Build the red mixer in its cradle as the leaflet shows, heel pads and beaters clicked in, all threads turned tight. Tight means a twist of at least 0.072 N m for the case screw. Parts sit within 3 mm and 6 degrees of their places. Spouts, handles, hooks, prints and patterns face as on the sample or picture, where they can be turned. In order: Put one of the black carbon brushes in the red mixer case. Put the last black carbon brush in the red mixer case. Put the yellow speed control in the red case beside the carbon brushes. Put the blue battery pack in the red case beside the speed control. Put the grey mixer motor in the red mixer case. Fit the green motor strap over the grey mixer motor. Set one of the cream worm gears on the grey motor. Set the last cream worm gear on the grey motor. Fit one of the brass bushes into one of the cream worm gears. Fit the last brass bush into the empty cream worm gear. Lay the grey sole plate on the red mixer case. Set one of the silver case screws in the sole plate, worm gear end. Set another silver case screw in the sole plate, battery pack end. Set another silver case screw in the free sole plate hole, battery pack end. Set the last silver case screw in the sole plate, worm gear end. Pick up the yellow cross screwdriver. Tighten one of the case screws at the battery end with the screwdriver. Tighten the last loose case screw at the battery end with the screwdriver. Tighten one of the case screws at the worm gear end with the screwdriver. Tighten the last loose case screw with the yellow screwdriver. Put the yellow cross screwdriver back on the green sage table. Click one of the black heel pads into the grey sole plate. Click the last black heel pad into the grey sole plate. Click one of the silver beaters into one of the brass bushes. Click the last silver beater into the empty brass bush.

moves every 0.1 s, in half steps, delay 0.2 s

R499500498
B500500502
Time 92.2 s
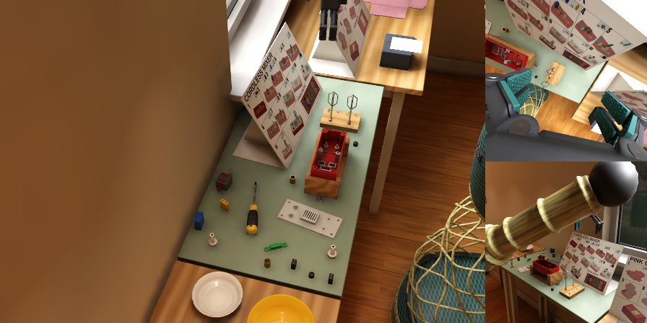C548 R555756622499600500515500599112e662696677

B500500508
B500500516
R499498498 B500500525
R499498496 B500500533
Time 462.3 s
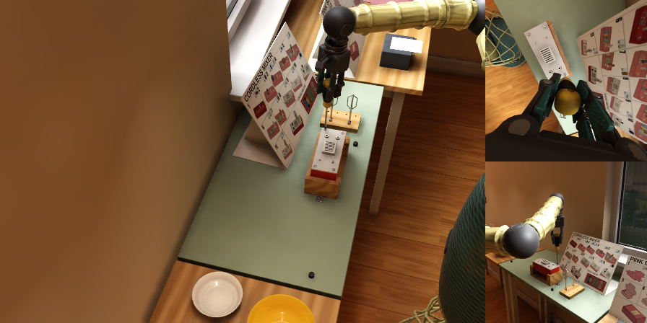C548 R552776573494600499454499589031e667741608

R500506500500602500500
R498506501500602500500e494498500
R498506501500602500500
R497506499500602500500
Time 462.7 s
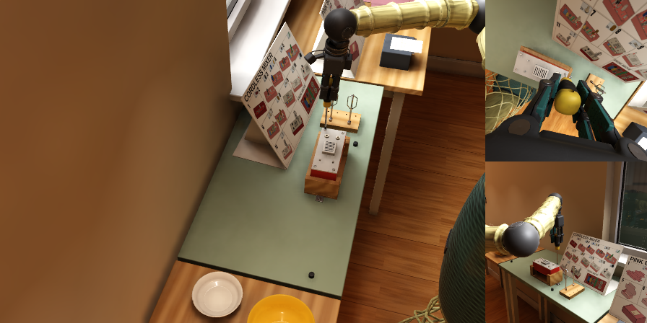C548 R552776573494600503527499596031e667740608

R499506498500604500500e492498501
R500506500500604500500
R500506500498604501500
R500506500498606501500
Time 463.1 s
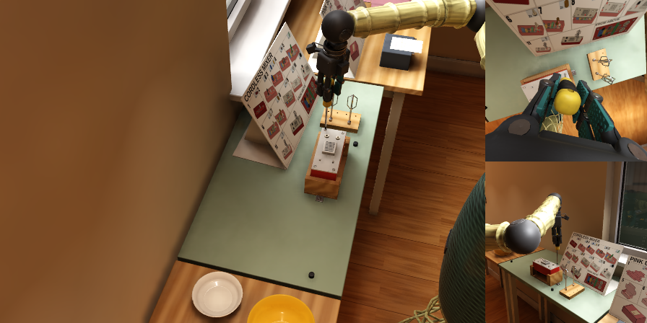C548 R552776573498600506590499544031e664739608

R499506498500606500500e489498499
R499506498500606500500
R499506498500580500500
R499506498500538500500
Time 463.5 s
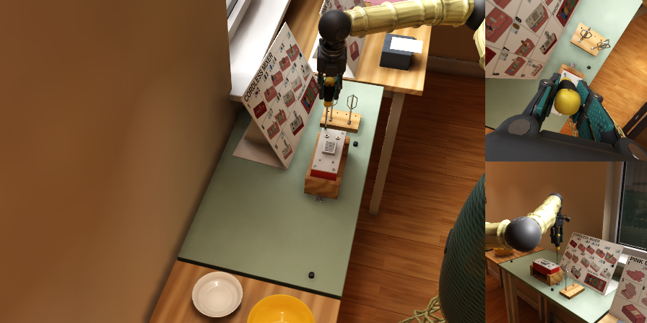C548 R552776573502600506598500479031e663737608

hold
R500506500498504501500
hold
hold
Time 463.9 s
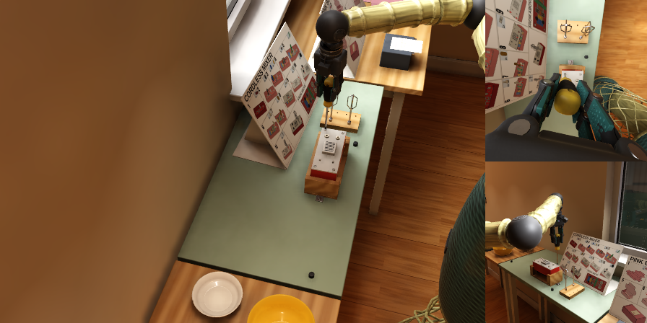C548 R551776573504600505584500446031e662736607

R500498500500504500500
R500490500500500500500
R500488500500462500500e503506501
R501492497500420500500e505512503
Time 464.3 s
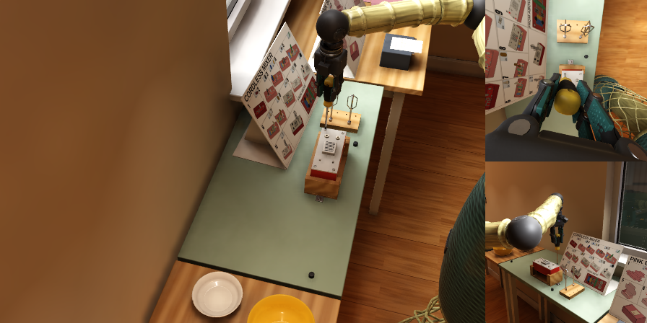C548 R552776573503600505583500445031e662736607

R501498497500402500500
R499498498498398501500
R499500498498398501500
R499500498500398500500e511512503
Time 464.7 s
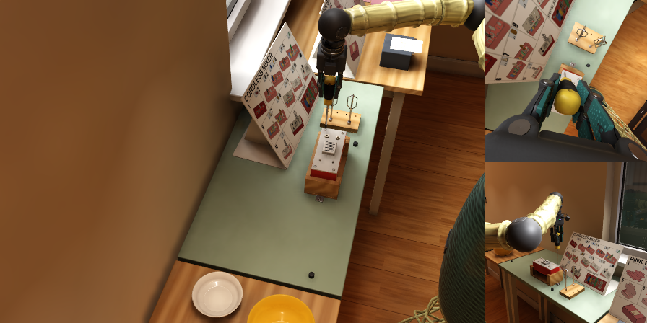C548 R552775574501600506599500489031e663737608

R499498498500396500500
R499500498500396500500
R499498498500398500500e511512503
R499498498500398500500
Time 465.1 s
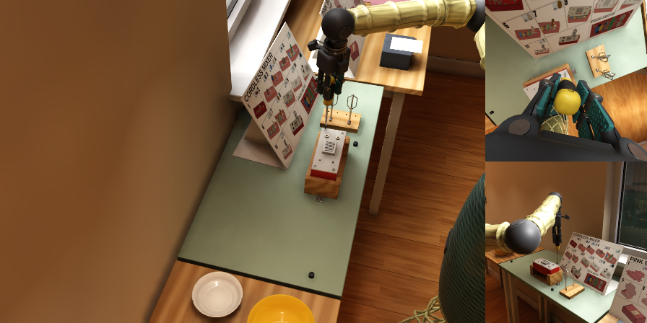C548 R552775573497600505579499561031e665739608

R500500500498396501500
R500498500498396501500
R499498498501398502500e503512501
R499498496501398502500
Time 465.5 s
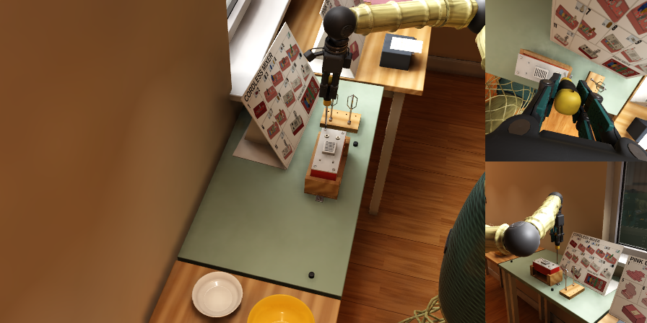C548 R552775574495600502514499599031e667740608

R499500498500396500500
R499498498500396500500
R499498498500398500500e490508501
R499498498500398500500
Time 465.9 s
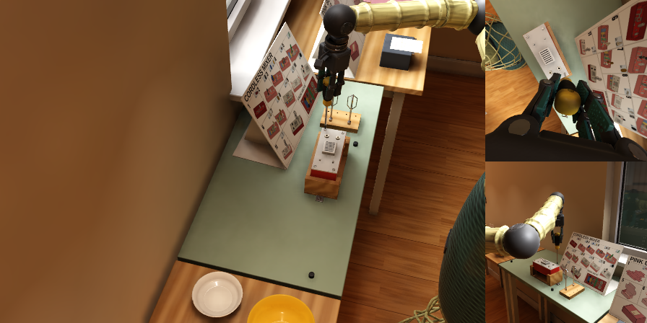C548 R552775574495600498441499581031e667742608

R500500500500396500500
R500500500500396500500
R499498498498398501500e490504501
R499498498498398501500
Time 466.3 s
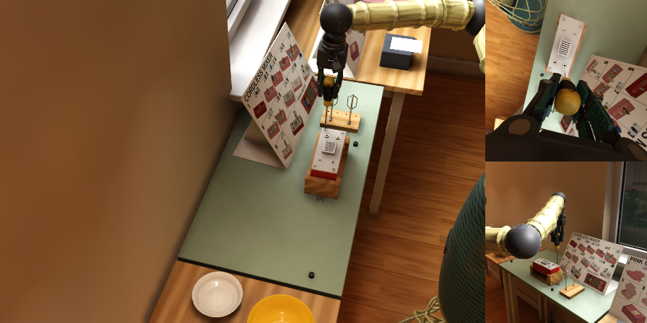C548 R552775574498600495402499518031e665742608

R500500500500396500500e485506501
R499500498500396500500
R499498498500398500500
R499502498500420500500e494508502
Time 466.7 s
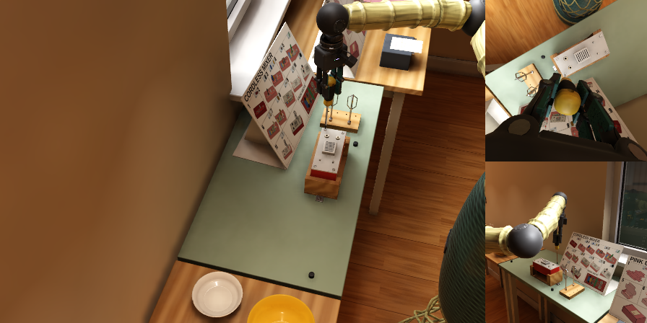C548 R552775574502600495417499444031e663743608

R499512498500452500500
R500514500500508500500
R500508500500564500500
R502508499500596500500
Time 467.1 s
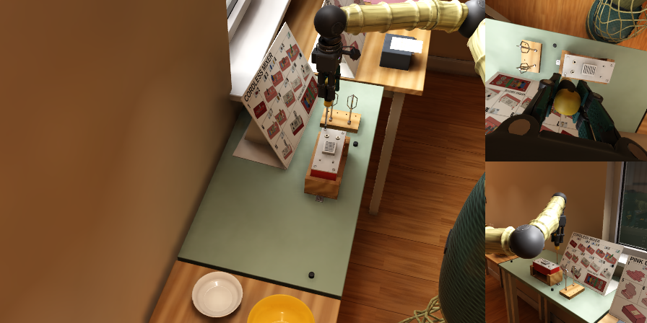C548 R551776574505600498461500408031e661744609

R499506498502606499500e513500500
R499506498502608499500
R499506498500606500500e513506500
R499506498500606500500
